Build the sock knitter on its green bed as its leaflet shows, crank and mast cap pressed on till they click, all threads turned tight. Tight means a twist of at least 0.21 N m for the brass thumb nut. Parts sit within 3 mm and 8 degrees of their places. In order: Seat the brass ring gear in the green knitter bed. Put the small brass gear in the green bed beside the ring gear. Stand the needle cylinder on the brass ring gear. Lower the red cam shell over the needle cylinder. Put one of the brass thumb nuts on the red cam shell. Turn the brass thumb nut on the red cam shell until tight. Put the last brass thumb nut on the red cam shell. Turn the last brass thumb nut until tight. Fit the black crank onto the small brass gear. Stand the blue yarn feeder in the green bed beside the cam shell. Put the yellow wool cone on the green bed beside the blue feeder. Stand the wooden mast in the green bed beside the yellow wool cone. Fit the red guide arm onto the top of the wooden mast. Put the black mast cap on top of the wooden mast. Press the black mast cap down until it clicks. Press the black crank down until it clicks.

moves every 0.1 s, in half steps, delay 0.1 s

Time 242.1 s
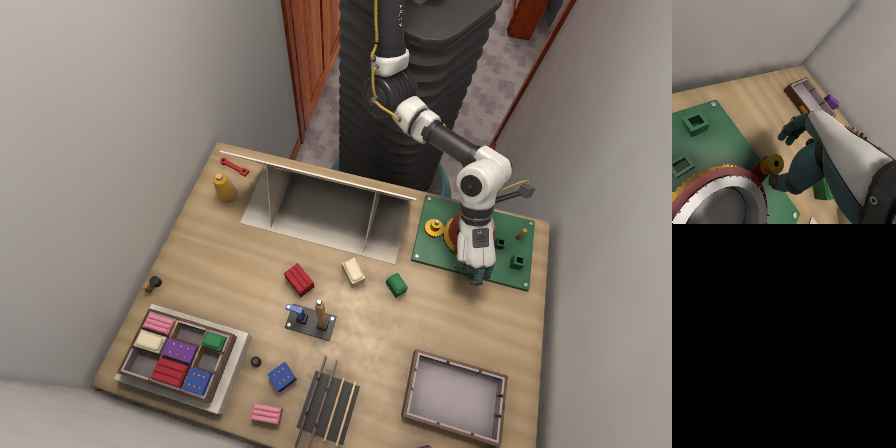C564 R574718330500600500510500400052t513509625i524576625m506577625r490540566l478539560e529677422

R521498486t505505500
R509498478t502507500
R499496475t500509500
R487496477t498511500
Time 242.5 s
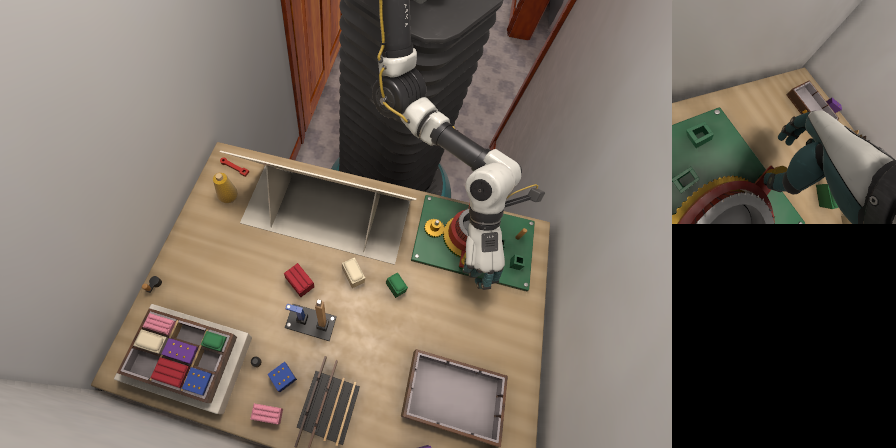C564 R578718327500600500510500400053t520508625i524576625m506577625r490540566l478539560e534676420

R477496483t495512499
R468498495t492512499
R466498506
R471500521t488502500
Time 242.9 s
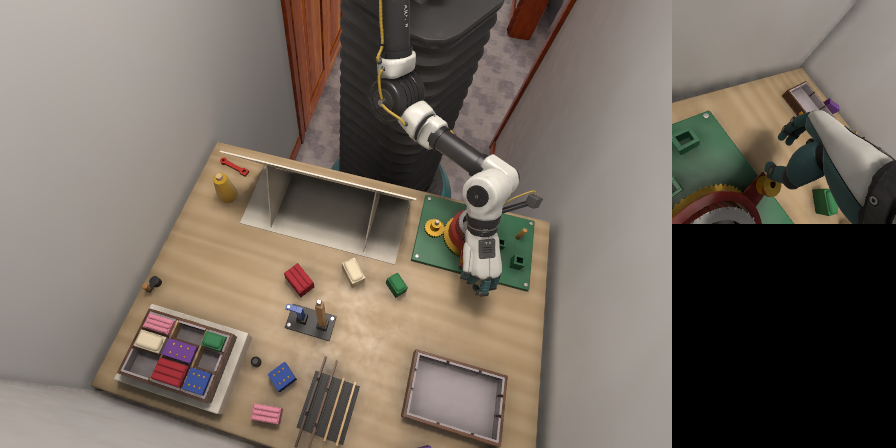C564 R575718324501600500509500400037t523525624i524576625m506577625r490540566l478539560e532675417

R483500530t489495500
R498502535t491491501
R512500532t495488501
R523500522t500486502
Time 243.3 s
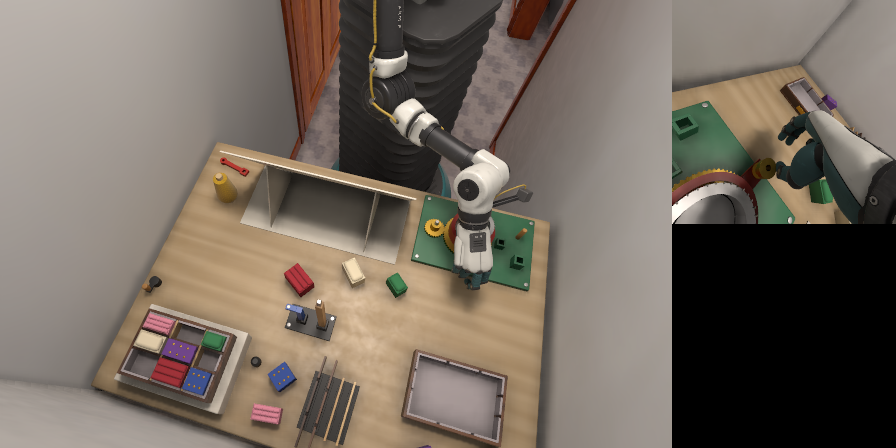C564 R572718328500600500509500400033t508528622i524576625m506577625r490540566l478539560e528676420

R528500513t505486502
R530498500t510490502
R525498487t514496501
R515498477t514503501
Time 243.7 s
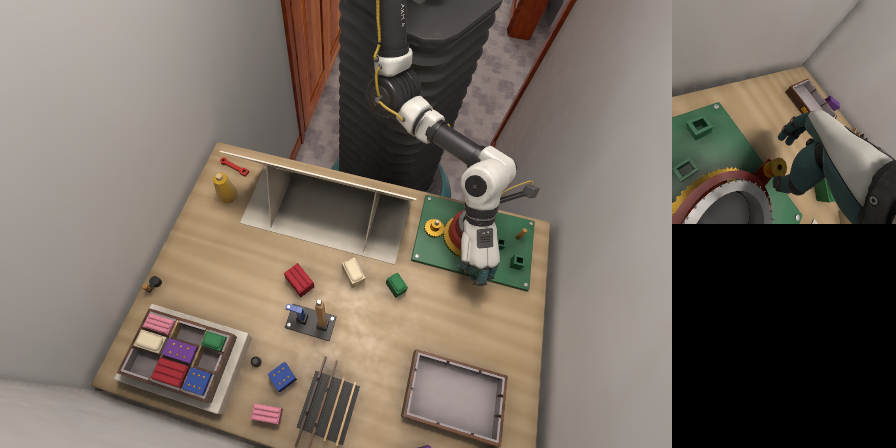C564 R576718329500600500510500400054t506507624i524576625m506577625r490540566l478539560e531677422

R503498473t511509501
R489496474t506513500
R479496482t501516500
R470496494t496516499
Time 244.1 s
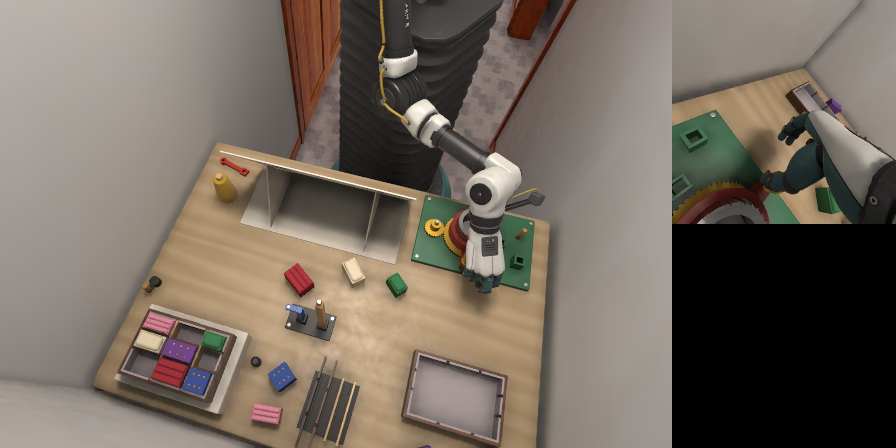C564 R577718325500600501510500400055t526506624i524576625m506577625r490540566l478539560e533675418

R467496503t491518499
R471496513t486519499
R475496520t482518499
R485498523
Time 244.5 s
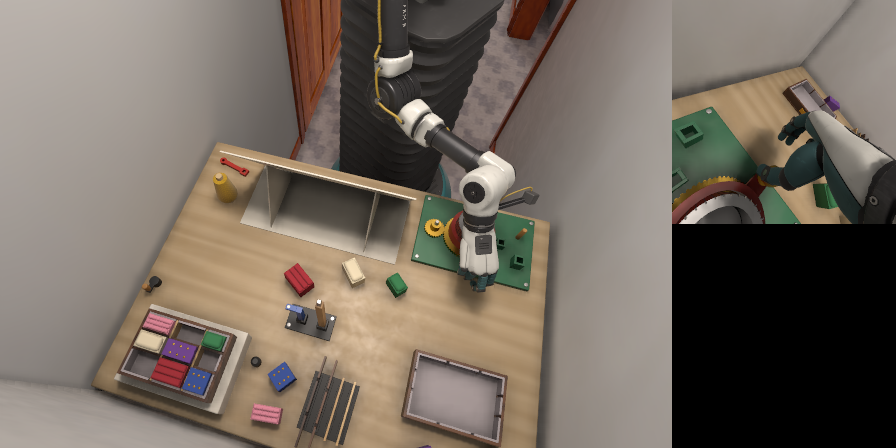C564 R575718327501600500509500400043t533518624i524576625m506577625r490540566l478539560e529676420

R491498522t477512499
R495498527t477507499
R494498530t476502499
R491498522t474496499
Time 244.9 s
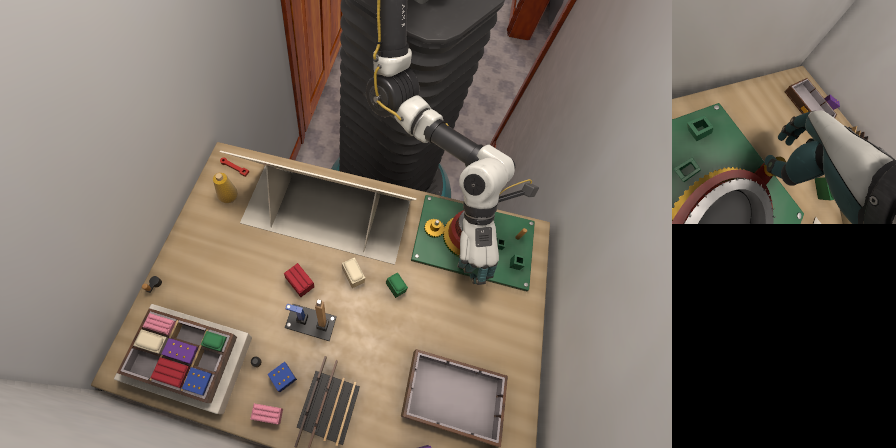C564 R576718331501600500509500400029t528532622i524576625m506577625r490540566l478539560e529677423

R488498513t474490500
Rt473489499
Rt481496497
Rt500496500
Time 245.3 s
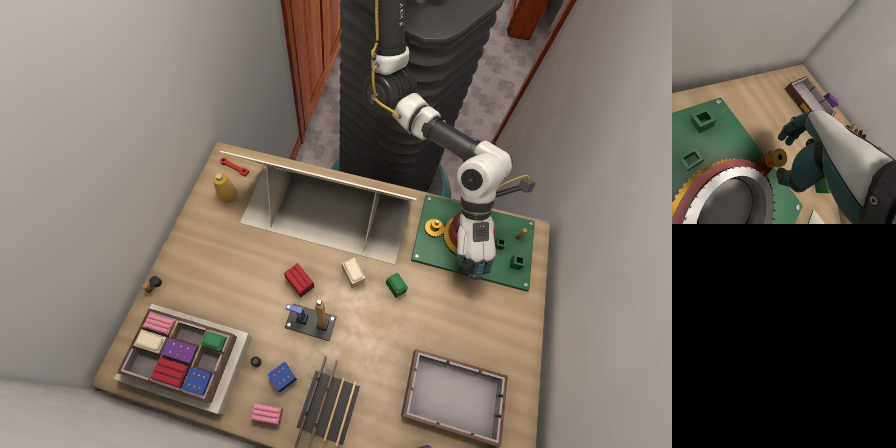C564 R574718333500600500509500400040t501521622i524576625m506577625r490540566l478539560e529678425

R505494502t513496502
R506486504t516498502
R504478505t511499501
R501476508t505500501
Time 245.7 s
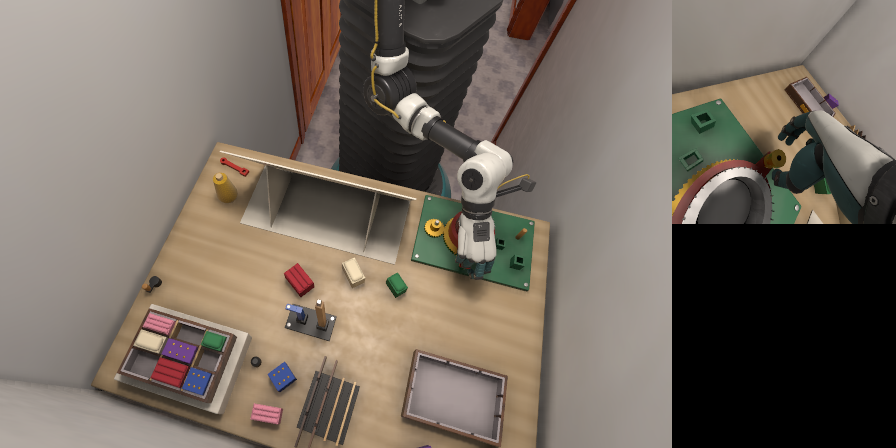C564 R574717333500600500510500400044t512517624i524576625m506577625r490540566l478539560e529678425

R497484510
R497500510
R497514510
R500520506
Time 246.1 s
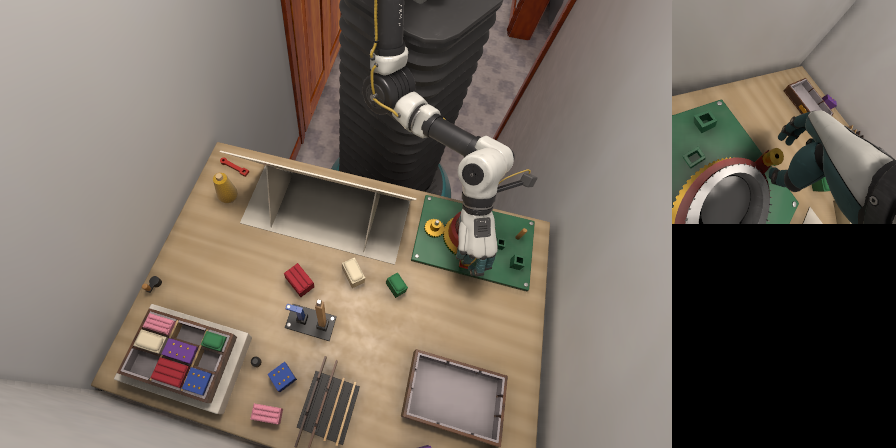C564 R574715334500600500510500400044t515517624i524576625m506577625r490540566l478539560e528678425

R501516504
R501508502
hold
hold
Rt500505500i500496500m500496500
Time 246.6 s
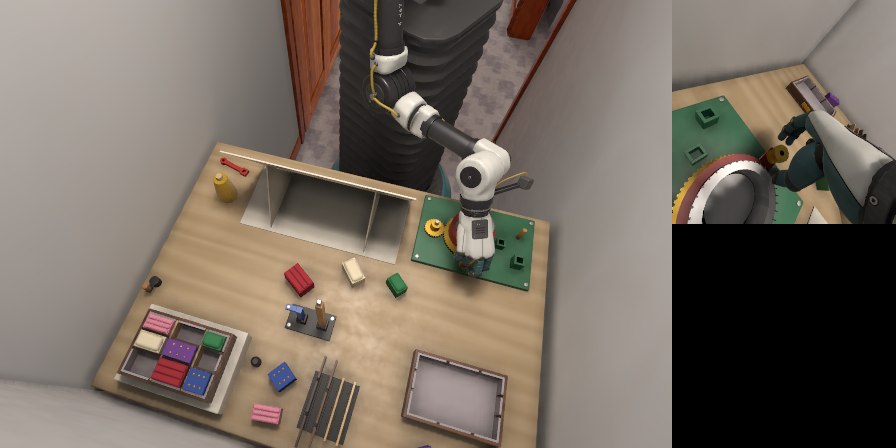C564 R574718335500600500510500400044t515517624i524576625m506577625r490540566l478539560e528678426

hold
R500498500i500496500m500496500
Rt500503499i499500500m500499500
Rt501511498i499495499m500496499r500500499l501501499
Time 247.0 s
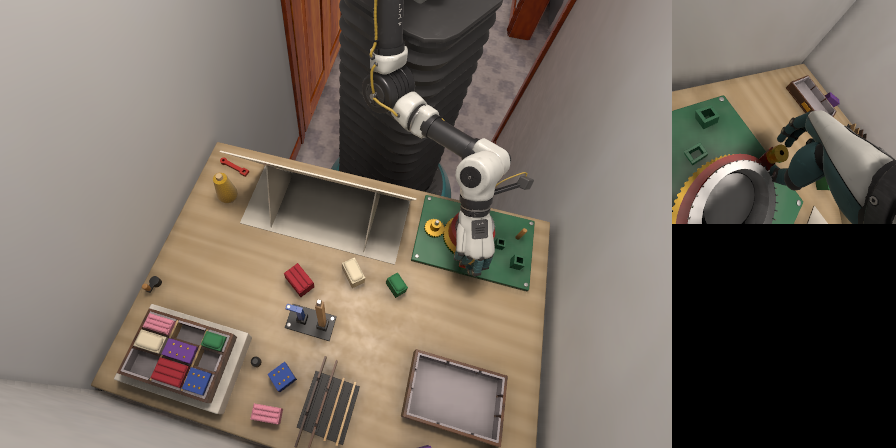C564 R574718335500600500510500400037t515520625i524572625m506572625r490540566l478539560e528678426

Rt502521495i499490498m500490497r500500497l501500497
Rt503529491i499485497m499486496l501500497
Rt499495501i501503501m500502501r500500501l500500501
R502494499500490500500t499492502m500506503l500500502
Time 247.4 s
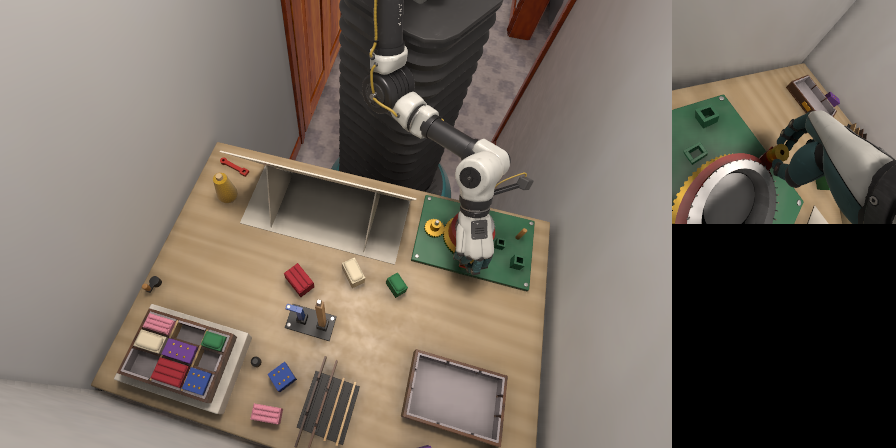C564 R574719335500600500510500400020t516531623i523566624m506565623r490540563l479539557e528678426

R502496499500466500500t499490502i501506501m501506502
R501498502500440500500t500495501i500502501
R499498503500418500500t500499500m501500500
R499494503500404500500t500502500i500499500m500499500
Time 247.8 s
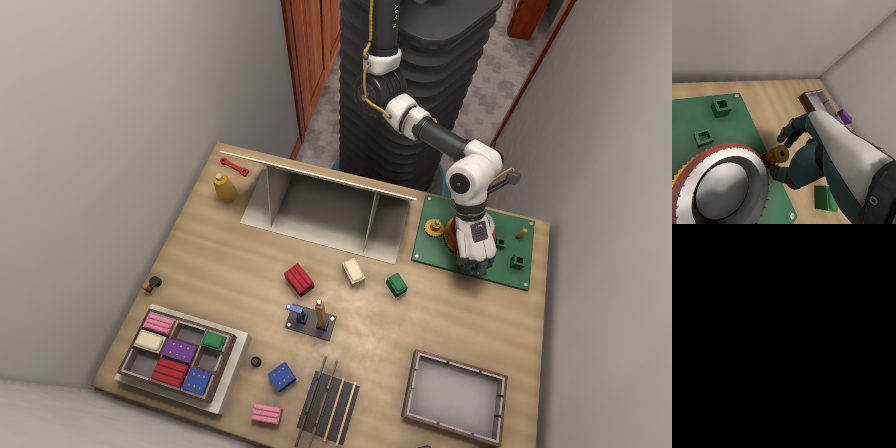C564 R574719335499600500538501407035t515522625i524571626m507571626r490540566l479539559e523678425

R501494502499396498500
R501496504499398498500
R503496501501398497500
R503494501502400499500
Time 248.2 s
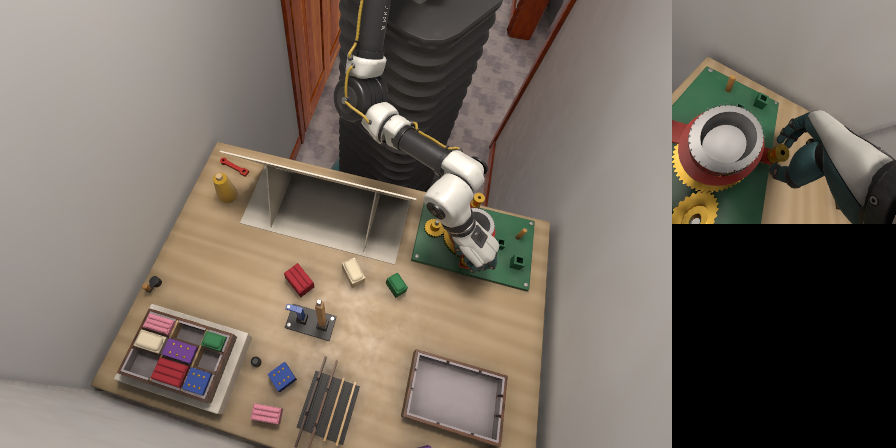C564 R574719335499600499589500454032t515523625i524570625m507570626r490540566l479539559e512672414

R503494501502398499500
R501496502501402497500
R501494502501414497500
R501494504499434498500
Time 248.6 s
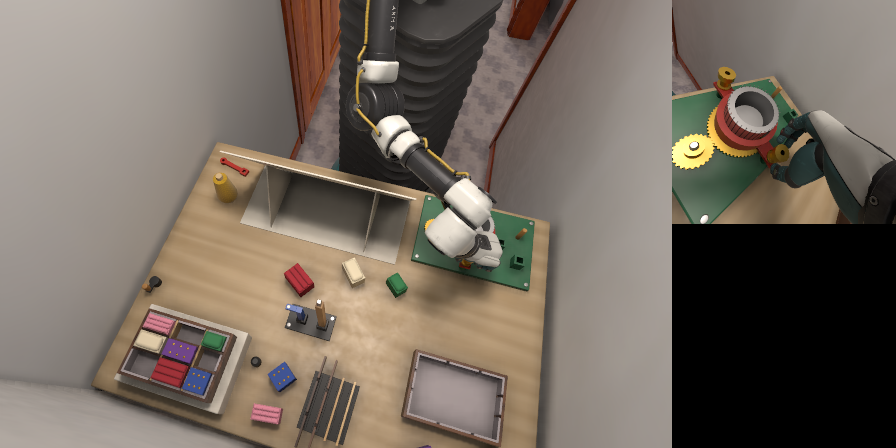C564 R574719334500600500598500522032t515523625i524570625m507570626r490540566l479539559e518664400

R502494506500464500500
hold
hold
R499496503500500500500t500506500i500495500m500494500
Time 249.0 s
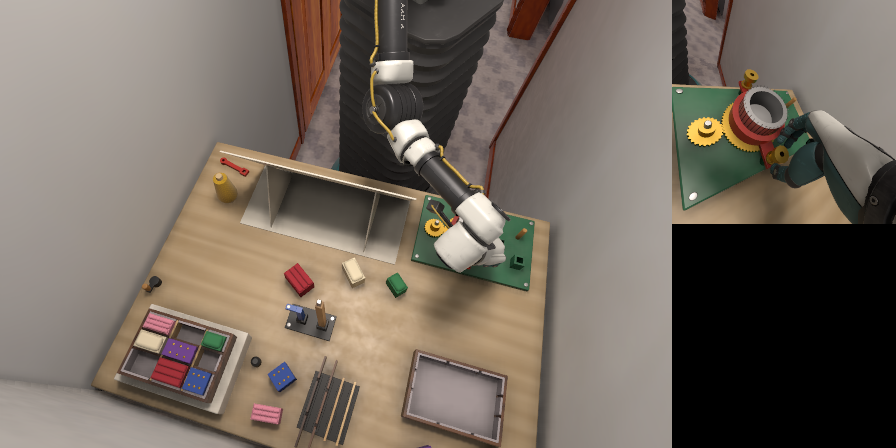C564 R574718335500600500590500543032t515523625i524570625m507570626r490540566l479539559e526659395

hold
Rt500506500i500494500m500494500
Rt500501500i500494500m500494500
Ri500494500m500499500
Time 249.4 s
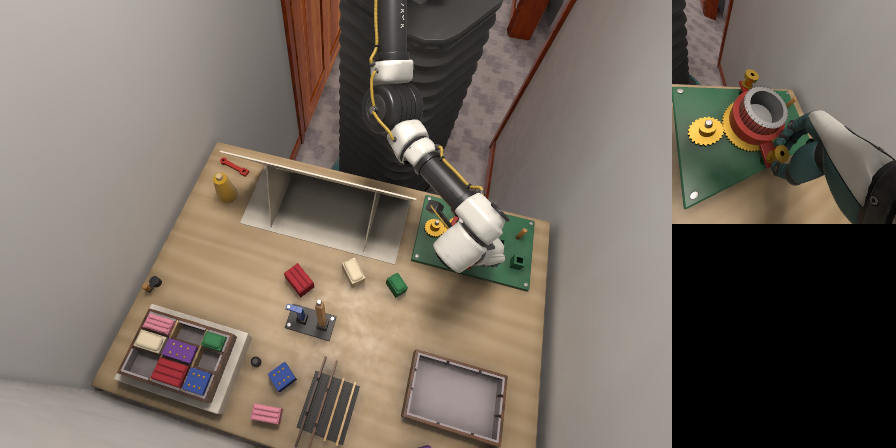C564 R574718335500600500590500543022t515527625i524564626m507565626r490540566l479539559e526659394

Rt501510497i499496499m500496498
Rt502523493i498492497m499491496r500501498l500501498
Rt503531488i498488495m499487494r500500497l501500497
R501496502500508500500t503529489l501500497
R501496502498530501500i498487495m499487494r500500497l501500498
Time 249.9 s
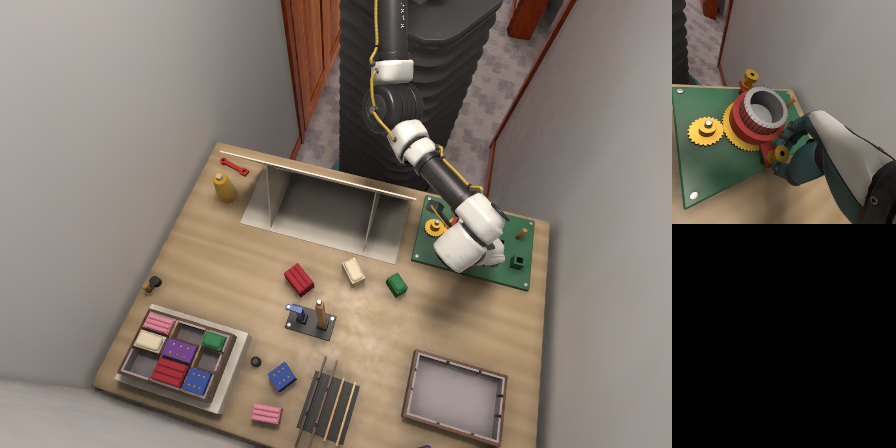C564 R574719335500600500590500543019t514529624i524563625m506563625r490541564l479540558e526659394

R501496502498556501500t504528489i497486495r500500497l501500498
R501496504498582501500t504531488i497485495m500486494l500500498
R501496502500596500500r500500497l500500498
R501496502500600500500l500500498
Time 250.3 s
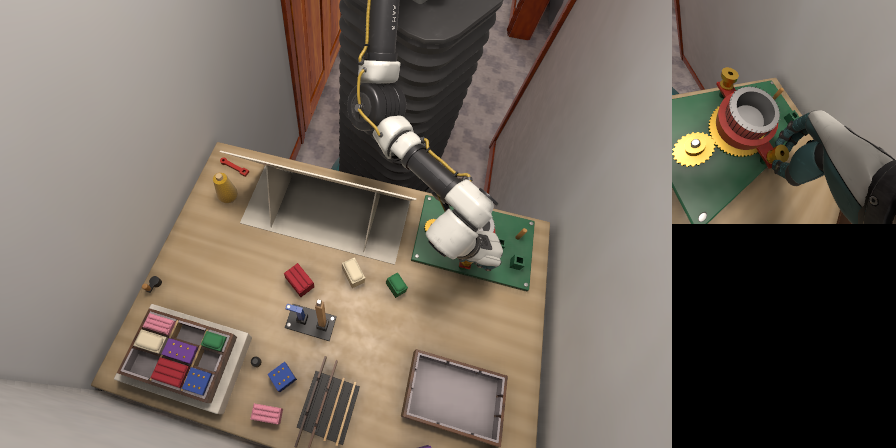C564 R574719335499600500600501500018t514530624i524563625m506563625r490540560l479539555e514667404

R501498504500600500500i497484494m499485493r500501497l500501498
R501498504500602500500
R501498502500602500500
R501496502498604501500r500501499l500501499
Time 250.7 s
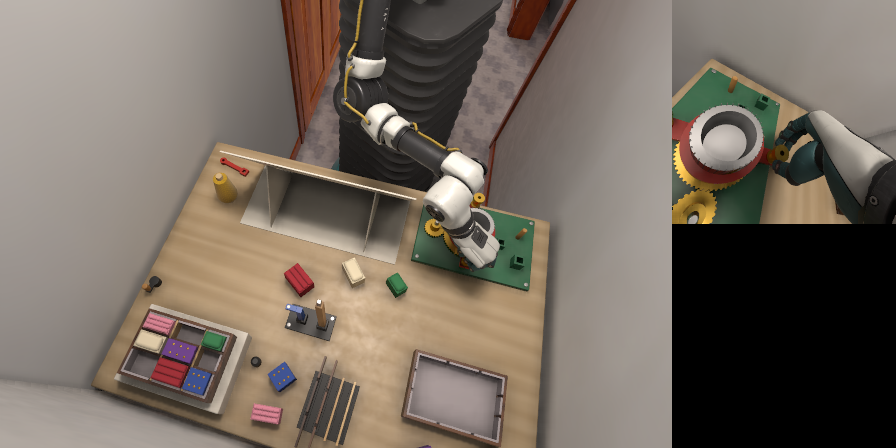C564 R574719335500600500582500443018t514530624i524563625m507563625r490541558l479540552e512673415

R501496502499600503500
R501496502501590502500
R500496500501568502500t509531488r499501499l500501499
R497496499499540503500
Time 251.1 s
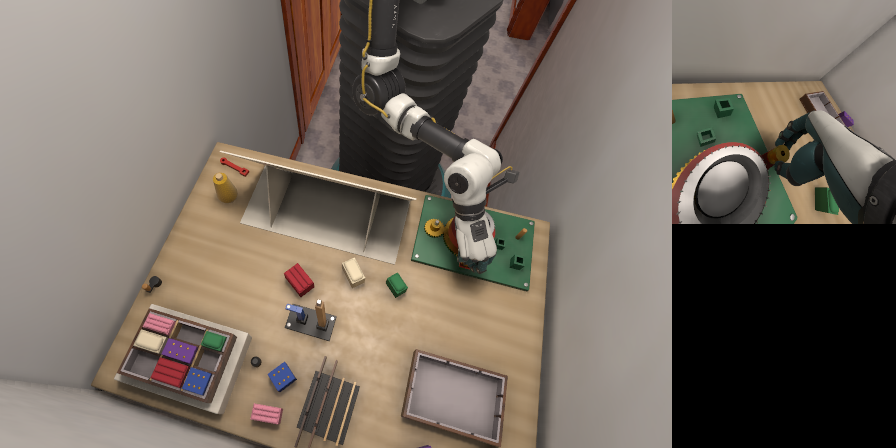C564 R574718335501600500527500404018t510530624i524562625m507565625r490541557l478541552e524678425

Rt511531487i498488495m498482492r499501499
hold
hold
Rt508522492i498492497m499487495
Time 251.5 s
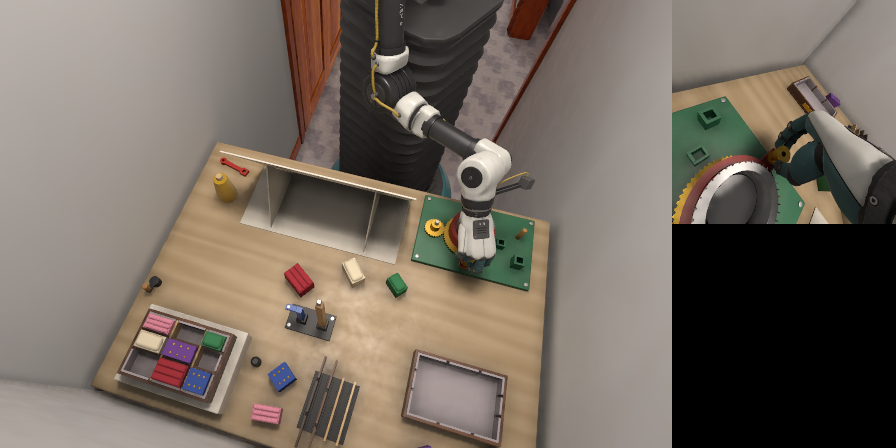C564 R575719335500600500510500400017t512530624i525560624m507565625r489542556l478542551e529678427

Rt501507499i499497500m500496499
Rt499498500i500501500m500501500
Rt499497500i500503500m500503500
Rt500495500i500505500m500505500r500500501
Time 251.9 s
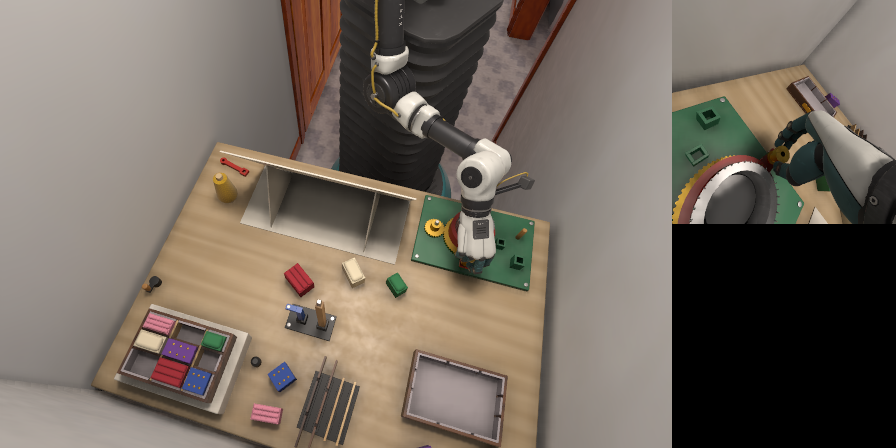C564 R575718335500600500510500400021t512528624i525562625m507566626r489542556l478542551e529678426

Rt501494500i499508500m500506500r500499502l500499501
Rt503495500i499508500m499503500r500498506l501498505
Rt503498500i499504500l501497505
R501498504500494500500t502501500r500500503l501498505
